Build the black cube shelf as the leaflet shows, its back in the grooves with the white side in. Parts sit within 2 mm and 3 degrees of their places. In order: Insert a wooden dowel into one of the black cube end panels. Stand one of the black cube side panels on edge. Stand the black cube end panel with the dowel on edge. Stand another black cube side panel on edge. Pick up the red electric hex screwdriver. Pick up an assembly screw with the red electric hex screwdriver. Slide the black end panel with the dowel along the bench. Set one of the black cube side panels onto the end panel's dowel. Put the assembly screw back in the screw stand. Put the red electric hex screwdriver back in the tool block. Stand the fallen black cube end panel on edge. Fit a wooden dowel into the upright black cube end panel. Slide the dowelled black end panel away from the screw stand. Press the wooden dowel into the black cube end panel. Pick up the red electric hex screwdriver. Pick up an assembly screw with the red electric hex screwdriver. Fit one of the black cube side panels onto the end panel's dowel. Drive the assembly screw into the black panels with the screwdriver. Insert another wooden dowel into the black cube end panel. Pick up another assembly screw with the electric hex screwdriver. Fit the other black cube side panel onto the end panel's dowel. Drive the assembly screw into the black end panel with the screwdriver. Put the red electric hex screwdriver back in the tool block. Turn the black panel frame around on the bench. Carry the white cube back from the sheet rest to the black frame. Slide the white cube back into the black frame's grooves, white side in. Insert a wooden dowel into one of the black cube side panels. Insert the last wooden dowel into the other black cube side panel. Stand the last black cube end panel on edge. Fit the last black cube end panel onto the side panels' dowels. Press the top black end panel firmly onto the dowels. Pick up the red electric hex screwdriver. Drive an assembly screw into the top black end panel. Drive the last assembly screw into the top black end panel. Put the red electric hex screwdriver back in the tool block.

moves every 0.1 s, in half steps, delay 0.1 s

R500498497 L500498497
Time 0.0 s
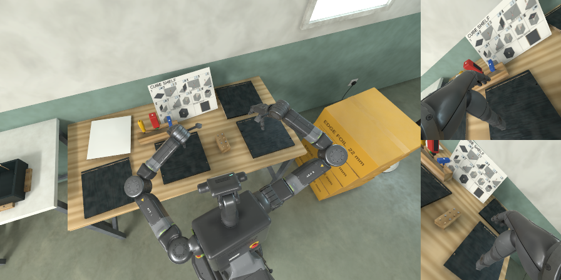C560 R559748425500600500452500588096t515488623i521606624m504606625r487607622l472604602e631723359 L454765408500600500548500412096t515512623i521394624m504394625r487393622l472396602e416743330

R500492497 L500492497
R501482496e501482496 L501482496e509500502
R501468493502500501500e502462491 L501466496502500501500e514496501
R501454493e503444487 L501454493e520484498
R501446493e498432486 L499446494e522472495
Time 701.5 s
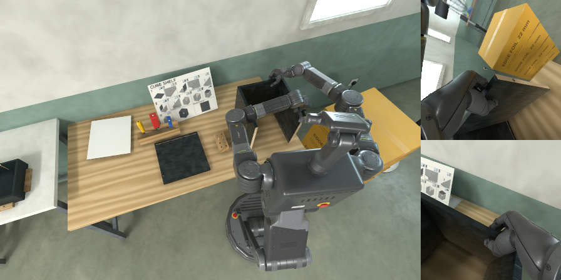C560 R590755500465593487465500594008t515535623i520559625m504558624r487556621l472554609e658705417 L622756447492593536402500480009t515466624i520442625m504442625r488443621l473444610e528722404

Rl500501500
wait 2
R495494493t502524491i500486495m501494498r500497499l500499500 L501496496t502475490i500512495m500507497r500504499l500501500
Rt500499500i500499500m500499500r500499500l500499500 Lt500501500i500501500m500501500r500501500l501500500
R495496493i500501500m500501500r500501500l500501500 Li500499500m500499500r500499500l500499500
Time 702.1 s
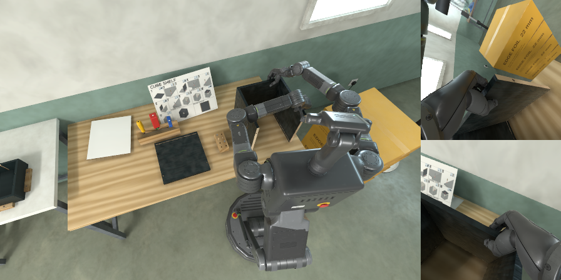C560 R589755500466593486462499592010t515534624i520559625m504558625r487556621l471555609e656706417 L622756449491593536403500476010t515467624i520442625m504442625r488443622l472444610e529721404

Rt500499499i500501499m500501499r500502500l500502500 L498498496t500500499i500498500m500498500r500498500l500498500
Rt500499499i500502499m500502499r500503500l500503500 Lt500500499i500497500m500497500r500497500l500497500
Rt500498500i500502500m500503500r500503500l500503500 Lt500500499i500497500m500497500r500497500l500497500
Rt500493500i500508500m500509500r500509500l500511500 Lt500507500i500491500m500492500r500491500l500493500
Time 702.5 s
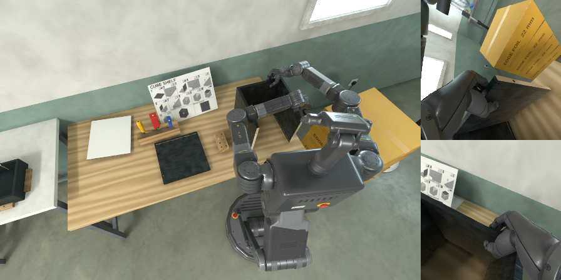C560 R588755500465593486462499592015t515531623i520562625m504560624r487559621l471557609e655706417 L622756449491593536403500475016t515470624i520439625m504440626r488440622l473441610e529722404

Rt500489501i500513500m500513501r500514500l500516500 Lt501513500i501486501m500488500r500489500l500488500
Ri500509500m500510501 Lt500510501i501490501r500489500l501489500
R497500495l501508500 Lt500504500i501496500l500490500
L497498497
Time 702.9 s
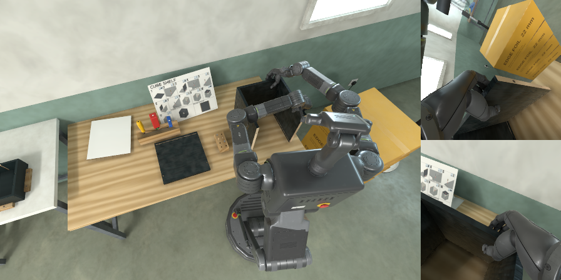C560 R588755500466593486462500592037t515521624i520573625m504573625r487573621l472573609e655706417 L622756449491593536403500475039t515481624i521427626m504428626r488428622l473429610e530722404

Ri501500500 Lt500499500
hold
hold
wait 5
R498472496 L497472497
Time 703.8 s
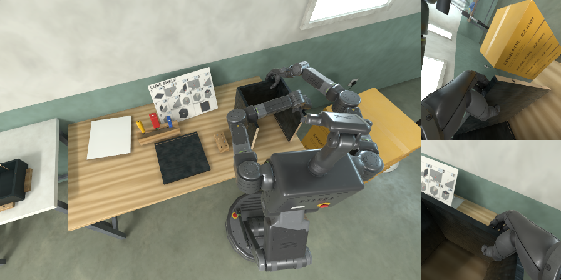C560 R588755500466593486462500592038t515520624i521573625m504573626r487574621l472575609e655706417 L622756449491593536403500475038t515480624i521427625m504427626r488427622l473425610e529722404

R498444496 L497444497
R500406497 L498408499
R501388496e498440499 L498390496
R504376495503502500500 L497378497503502503500e514428511
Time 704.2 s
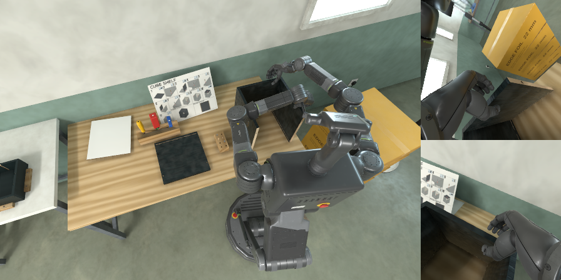C560 R588744500465593486462500592038t515520624i521573625m504573626r487574621l472575609e656702417 L622744449491593536403500475038t515480624i521427625m504427626r488427622l473425610e530717405

R511384493504504498500 L496386499505508507500e512426507
R519410492507508498500 L493412502510516513500
R526450493508510496500 L490452502513524518500
R529478493508512496500 L489480504517528524500
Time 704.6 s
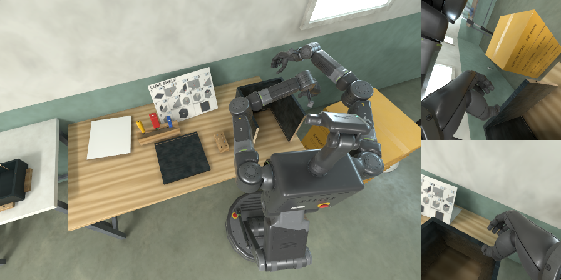C560 R591724499466594490465497594038t515520624i521573625m504573626r487574621l472575609e658689416 L621725449488591541402495482038t515480624i521427625m504427626r488427622l473425610e532704407

R531482494508512496500 L489490507518530525500
R531486494509512495500 L488494506517530524500
R530486491509512495500 L488494506517530524500
R530488491511514496500 L486494504517530524500
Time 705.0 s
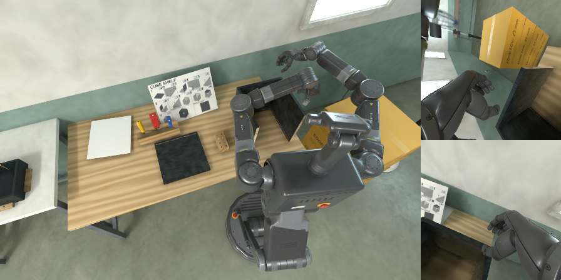C560 R597721499468595498473492596038t515520624i521573625m504573626r487574621l472575609e666686414 L619723451484583553402481500038t515480624i521427625m504427626r488427622l473425610e533699407

R532490490511514496500 L486494504517530524500
R532490492509514495500 L486494504518530522500
R532490492509514495500 L486494504518530522500
R532488492509514495500 L485494506517530524500
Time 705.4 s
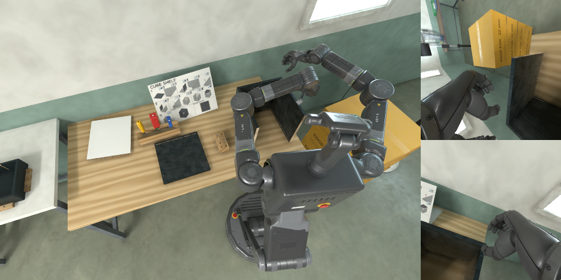C560 R604720498471595508481487597038t515520624i521573625m504573626r487574621l472575609e673683411 L617722453484573566408464517038t515480624i521427625m504427626r488427622l473425610e533697407

R532488492509512495500 L485494506517528524500
R530488491509512495500 L485494506518528525500
R532490492509514495500 L486496504520530524500
R532490492511514493500 L485494506517530524500
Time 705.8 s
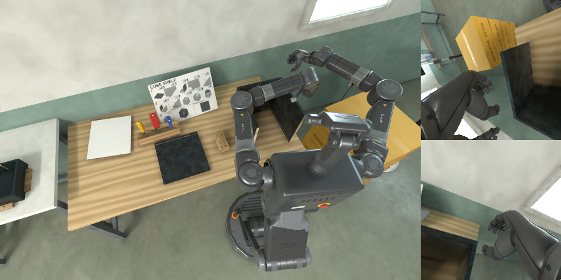C560 R611718497475596516489481598038t515520624i521573625m504573626r487574621l472575609e679680408 L615721455486562577420447528038t515480624i521427625m504427626r488427622l473425610e532694406

R532488492512514494500 L485494506517530524500
R530490491509512495500 L485494506517528524500
R532490492509512495500 L485496506517530524500
R531488494509514495500 L485496506517530524500
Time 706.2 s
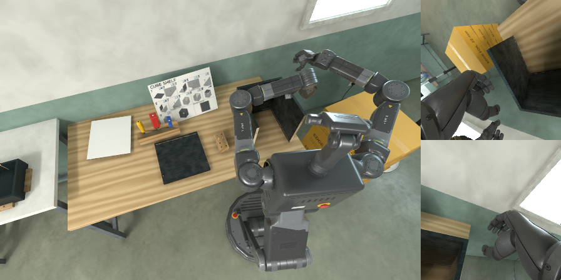C560 R617717497480595525497474597038t515520624i521573625m504573626r487574621l472575609e683678405 L613720457493551586436432536038t515480624i521427625m504427626r488427622l473425610e531692406

R532490492511514496500 L482494506517530524500
R530490491509514495500e516492487 L482494506518528522500
R532490492509512495500e516492487 L484494507518528522500e485484496
R529488493509514495500 L485494506517530524500
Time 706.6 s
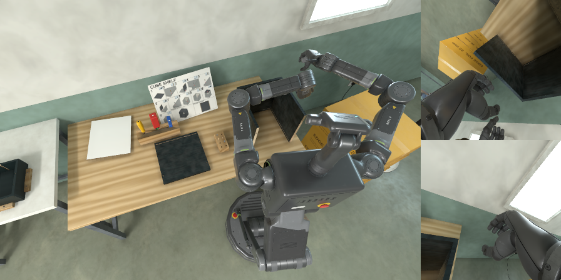C560 R624715496486593533505468595038t515520624i521573625m504573626r487574621l472575609e687678402 L610719459504541591455419538038t515480624i521427625m504427626r488427622l473425610e528690406

R532490492509514495500 L484494507517530524500
R532488492511514496500 L484494507517530524500
R532488492511512496500 L482496509517530524500
R529490493509512495500 L484494507517530524500
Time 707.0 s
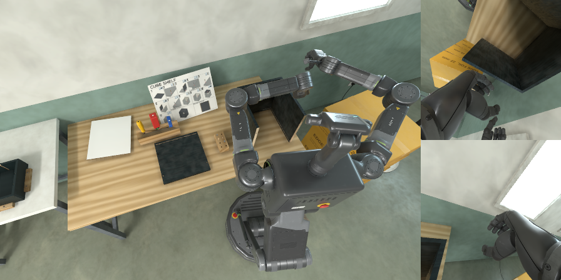C560 R630714496491592539512462592038t515520624i521573625m504573626r487574621l472575609e690677400 L609718461515533593474410536038t515480624i521427625m504427626r488427622l473425610e525688405

R531490494509514495500 L482494509517530524500
R529490493511514493500 L484492507518528522500
R531490494509514495500 L482492509518528522500
R526492493508510496500 L485494506515524520500
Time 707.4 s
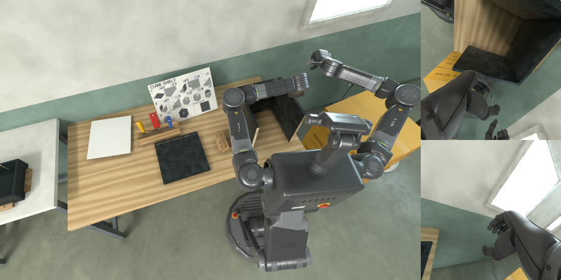C560 R637712495499588547519454587038t515520624i521573625m504573626r487574621l472575609e693677398 L606717463531525592498404527038t515480624i521427625m504427626r488427622l473425610e521686404

R519492495505508497500e505494494 L489496504510518516500
hold
R500496497501502498500
R497498497
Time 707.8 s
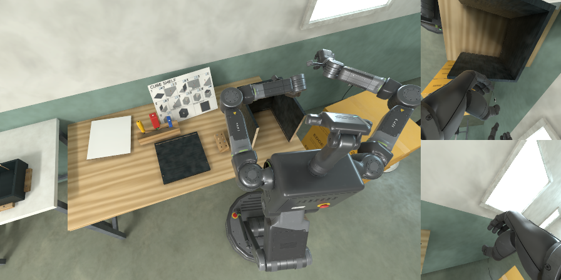C560 R641711495503587549522451585038t515520624i521573625m504573626r487574621l472575609e694677397 L605716464538523590509403521038t515480624i521427625m504427626r488427622l473425610e519685404

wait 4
R497496497 L498496496
hold
hold
B500501501
B501505502
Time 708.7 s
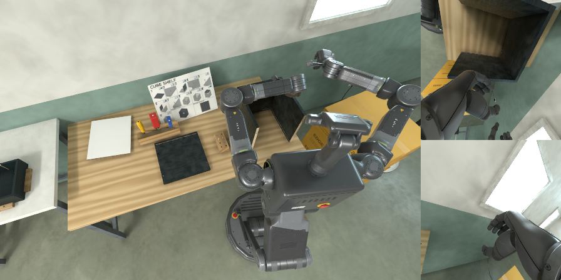C560 R641711495503587549522451584038t515520624i521573625m504573626r487574621l472575609e694677397 L605716464538523590509403521038t515480624i521427625m504427626r488427622l473425610e519685404

B501511504
B502517506
L490498500501502498500 B502523509
L493496497 B503528511
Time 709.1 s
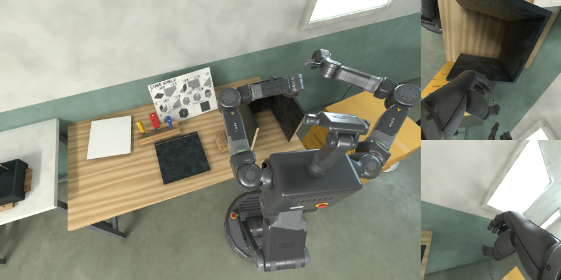C560 R638711495502587549522451585038t515520624i521573625m504573626r487574621l472575609e689676399 L602716464537523590509403521038t515480624i521427625m504427626r488427622l473425610e514685403

B504534513
L498496496500500500500 B505538515
B505544517
B505548519
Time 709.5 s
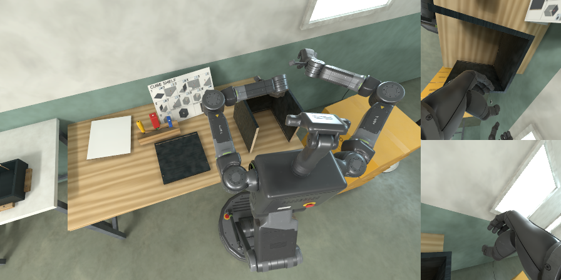C560 R616711497500587549518451585038t515520624i521573625m504573626r487574621l472575609e673676402 L581716465534522591508403521038t515480624i521427625m504427626r488427622l473425610e497685400

L498498496 B505553521
B505557523
B506561524
B506565525
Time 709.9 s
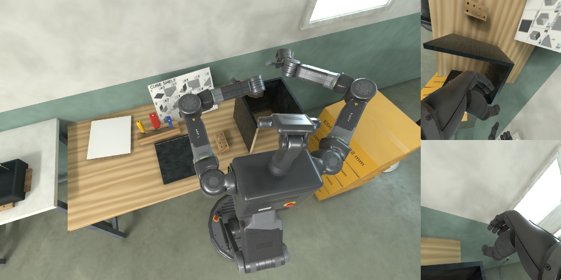C560 R585711498498587549513451586038t515520624i521573625m504573626r487574621l472575609e647676407 L552716464529522593507403521038t515480624i521427625m504427626r488427622l473425610e472685394

B507567526
B507570527
B507572529
B506574529
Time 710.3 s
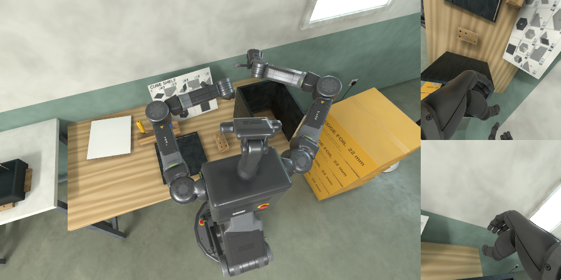C560 R544711497494587549507451587038t515520624i521573625m504573626r487574621l472575609e613676410 L514716460522522595505403522038t515480624i521427625m504427626r488427622l473425610e440685385

B507575530
B507577530
B507578530
B507577530
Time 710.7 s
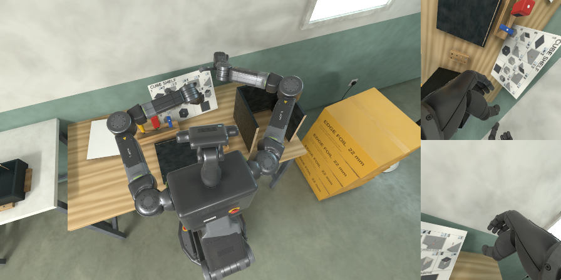C560 R505711492490587548500451587038t515520624i521573625m504573626r487574621l472575609e575676411 L477716453515522596503403522038t515480624i521427625m504427626r488427622l473425610e404685371

B508577530
B507575530
B507574529
B507572528
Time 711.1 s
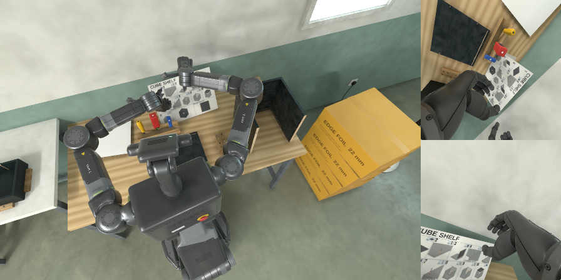C560 R452711482486587547492451587038t515520624i521573625m504573626r487574621l472575609e536677409 L429716441505522597501403522038t515480624i521427625m504427626r488427622l473425610e369685354

B507571528
R498496496 B506568527
B506566526
B506562524
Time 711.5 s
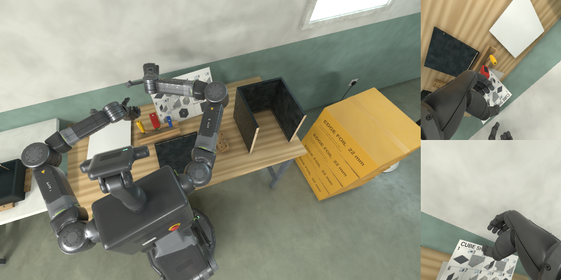C560 R416711471482587546486451586038t515520624i521573625m504573626r487574621l472575609e500677403 L396716428498522597500403522038t515480624i521427625m504427626r488427622l473425610e339685336

B506558523
B505554521
B505549519
B505545517
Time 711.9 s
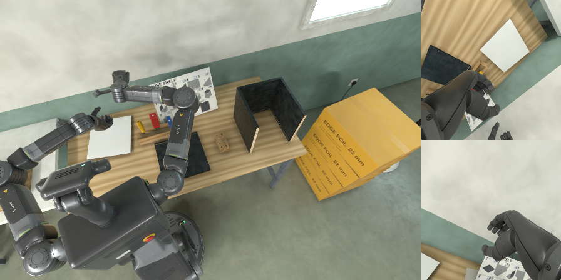C560 R377711457479587545479451585038t515520624i521573625m504573626r487574621l472575609e471677397 L360716412491522597498403522038t515480624i521427625m504427626r488427622l473425610e314685318

B505540516
B504535514
B503530512
B502524509
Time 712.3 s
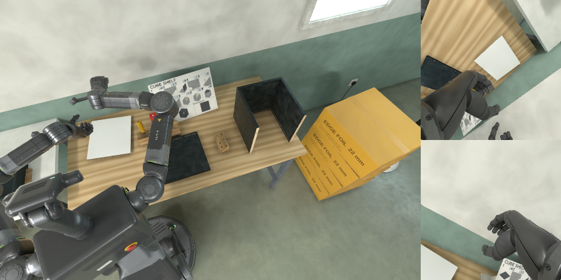C560 R357711448477587544476451584038t515520624i521573625m504573626r487574621l472575609e450677391 L341716403487522597497403522038t515480624i521427625m504427626r488427622l473425610e298685305

B502519507
B502512505
B501507503
hold
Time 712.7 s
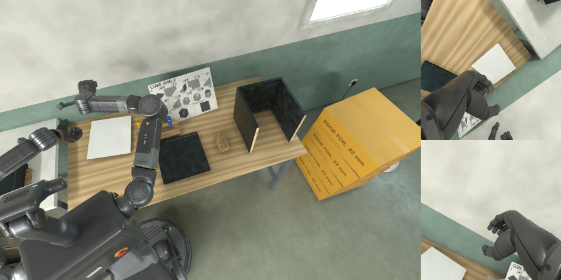C560 R343710441476587543473451583038t515520624i521573625m504573626r487574621l472575609e441677388 L329716396484522596496403522038t515480624i521427625m504427626r488427622l473425610e290685299

hold
hold
hold
hold
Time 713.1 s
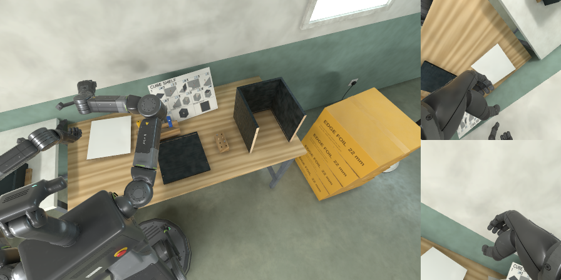C560 R343711441476587543473451583038t515520624i521573625m504573626r487574621l472575609e440677388 L329716396484522596496403522038t515480624i521427625m504427626r488427622l473425610e289685298

hold
R498500496e499516504 L500500497
R500510497e502544510 L501510498e501524506
R501524498e503576515 L501524498e499544507
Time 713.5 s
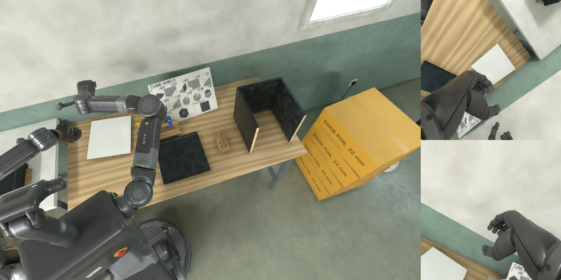C560 R343711441476587543473451583038t515520624i521573625m504573626r487574621l472575609e440677388 L329716396484522596496403522038t515480624i521427625m504427626r488427622l473425610e289685298

R501540498e500596516 L500540497e497562507
R498550499e497608516 L500550497e494568508
R497560497e495614516 L498560496e494576508
R500558497500500500500e496602515 L497556497e494570508
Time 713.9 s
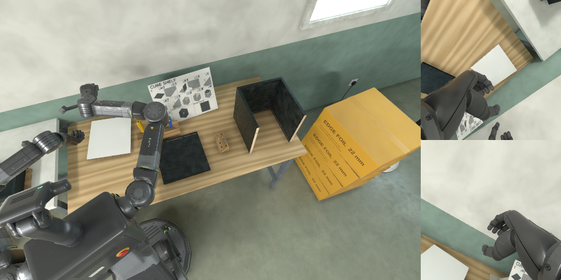C560 R343718441476587543473452583038t515520624i521573625m504573626r487574621l472575609e440694391 L329724396484523596496403522038t515480624i521427625m504427626r488427622l473425610e289695299

R501554498e496594512 L497554497e495566509
R500542497500500500500e495574509 L500542497500500500500e495554509
R500540497e492572509 L501540496e495552509
R500542497e492572509 L500542497e494554511
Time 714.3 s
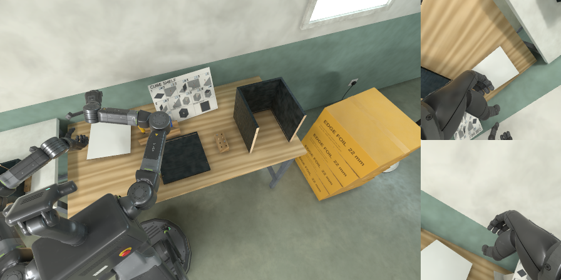C560 R343728441476587543473452583038t515520624i521573625m504573626r487574621l472575609e439712393 L329734396484523596496403522038t515480624i521427625m504427626r488427622l473425610e287708301

R500546497e492580509 L500544497e494558511
R498544499e492574509 L498542499e494554511
R498540496e492570509 L501540498e494550511
R498538496e491570511 L500540497e493550512
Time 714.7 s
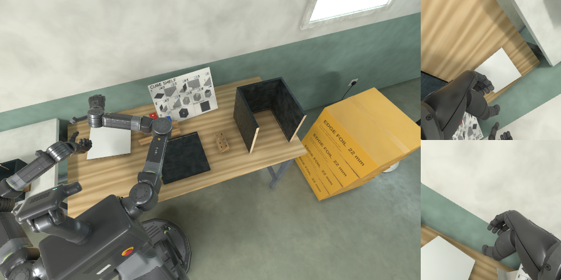C560 R343738441476587543473452583038t515520624i521573625m504573626r487574621l472575609e438726395 L329743396484523596496403522038t515480624i521427625m504427626r488427622l473425610e286719303

R501544496e488580511 L501544496e492558514
R500542497e487584510 L500544497e492558514
R500540497e487582510 L500540497e492556514
R500532497e484580510 L501532496e493550515
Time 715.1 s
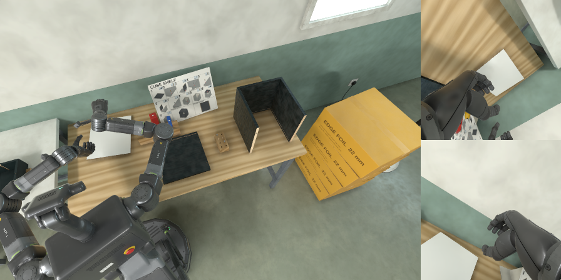C560 R343747441476587543473452583038t515520624i521573625m504573626r487574621l472575609e437741397 L329752396484523596496403523038t515480624i521427625m504427626r488427622l473425610e284729305

R502524494e480578512 L501524496e492546517
Re478568508 L501512496e496532512
L501500496
R499492494
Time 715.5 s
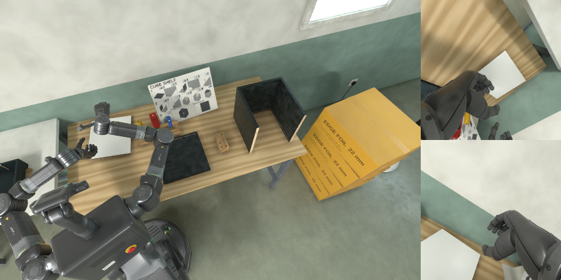C560 R343753441476587543473452583038t515520624i521573625m504573626r487574621l472575609e433756399 L329758396484523596496403523038t515480624i521427625m504427626r488427622l473425610e283738308

hold
hold
hold
hold
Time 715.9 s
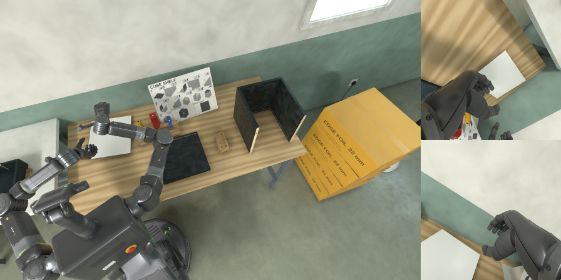C560 R343751440476587543473452583038t515520624i521573625m504573626r487574621l472575609e432757399 L329757395484523596496403522038t515480624i521427625m504427626r488427622l473425610e283738308

hold
hold
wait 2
R493516512 L501514498t500498500i500501500m500502500r500502500
R484538526 L503532500t500495500i500504500m500506500r500505500l500503500
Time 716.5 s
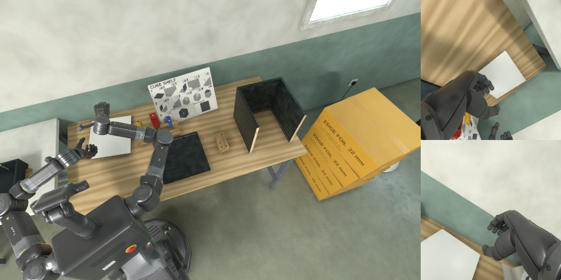C560 R343752441476587543473452583038t515520624i521573625m504573626r487574621l472575609e432757399 L329757396484523596496403522038t515480624i521427625m504427626r488427622l473425610e283738308

R472566544 L504554501t500495500i500504500r500505500
R466580555 L506566502t500495500i500504500m500504500r500505500l500504500
R462590560502500501500 L507574501t500499500i500499500l500505500
R464590561 L507576501t500491498i500504499m500503499
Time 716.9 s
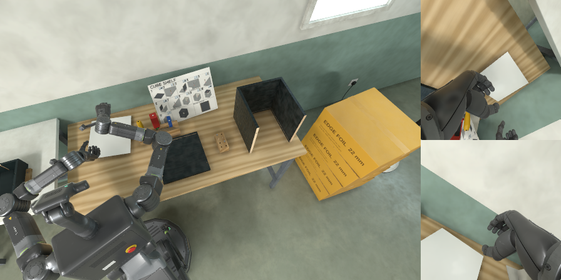C560 R339763449476587542473452583038t515520624i521573625m504573626r487574621l472575609e430762398 L330766396484523596496403522028t515475624i521431625m504433626r488432622l473428610e283743308

R462590560 L508574499t500498500i500502500m500501500l500501500
R463590562 L508574499t500495499i500502500m500502499l500501500
R461590561 L507574501500498500500t501488497i500506499m501503499
R463590562 L506574502t500502500i500501500m500499500
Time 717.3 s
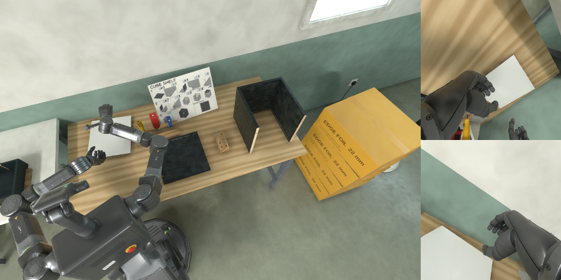C560 R331780461476587543473452583038t515520624i521573625m504573626r487574621l472575609e424769396 L331781397484523596496403522021t515470624i521433625m504435625r488434622l473431610e283751309

R463590562e438518488 L509574502
R464588561e430512485 L507572501t499508502
R470572550 L506562499
R477550535 L503544500
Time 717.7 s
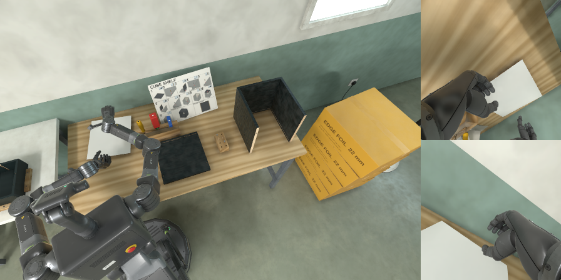C560 R324798473476587543473452583038t515520624i521573625m504573626r487574621l472575609e412773394 L333796398483523596496403522022t515471624i521435625m504434625r488434622l473432610e285759309

R488524518503500500500 L503522497
hold
hold
L500498497
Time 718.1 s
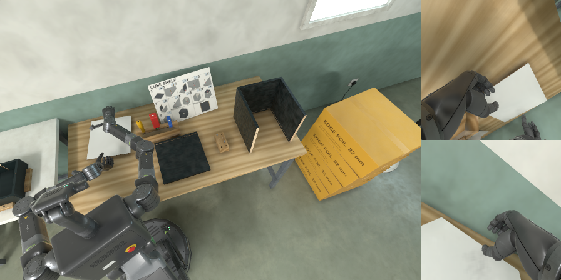C560 R321805478476587543473451583038t515520624i521573625m504573626r487574621l472575609e405773392 L333802398483523596496403522023t515472624i521435625m504434625r488434622l473432610e286762309

R500498497
hold
hold
L500498500
hold
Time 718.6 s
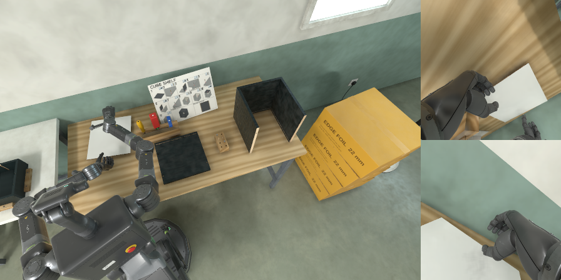C560 R321805478476587543473451583038t515520624i521573625m504573626r487574621l472575609e405773392 L333802398483523596496403522023t515472624i521435625m504434625r488434622l473432610e286762309

hold
L500498497
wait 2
Rt505503501i500504501
Rt528515498i501520500m500512502r500505501l500501500
Rt548536486i503542493m500532502r499520502l497508499
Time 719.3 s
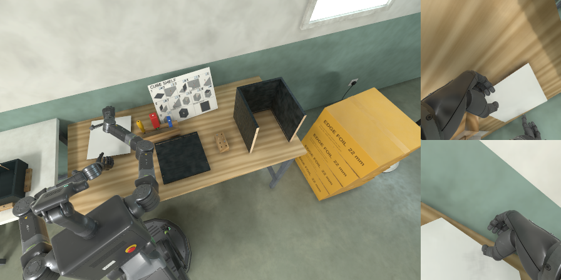C560 R321805478476587543473451583038t516521624i521574625m504573626r487574621l472575609e405773392 L333802398483523596496403522023t515472624i521435625m504434625r488434622l473432610e286762309

Rt546554469i504557477m500564488r498544495l493521495
Rt519561457i504543477m501562477r497554483l490535486
Rt493550463i502522483m501540477r497542480l492533482
Rt487528479i501509492m501527479
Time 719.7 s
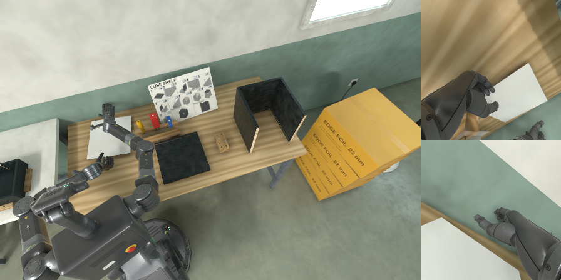C560 R321806478476587543473451583039t572575596i526633608m503626623r485618617l465598604e405774392 L333802398483523596496403522023t515472624i521435625m504434625r488434622l473432610e286762309

Rt492509494i499500500m501520484
Rt498493506i493478517m500497500r500493505l500501499
Rt494479513i490445528m500447504r502453517l501483510
Rt483466512i493421519m502415476r505413496l510441509
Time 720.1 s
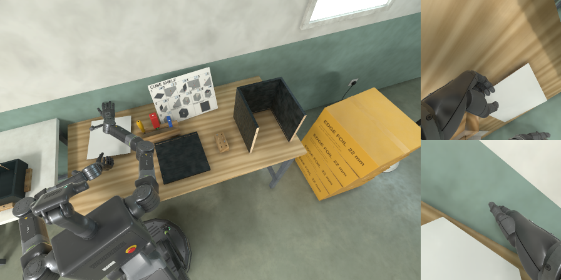C560 R321806477476587544473451583019t560602575i525638603m503632619r483639604l461618590e405774392 L333802398483523596496403522023t515472624i521435625m504434625r488434622l473432610e286762309

Rt470458501i498435506m503427454r506417458l515426480
Rt473465494i500466498m503468459r505455451l511447460
Rt481476493r502489471l508481466
Rt492490496i500497499m500499493l503498487
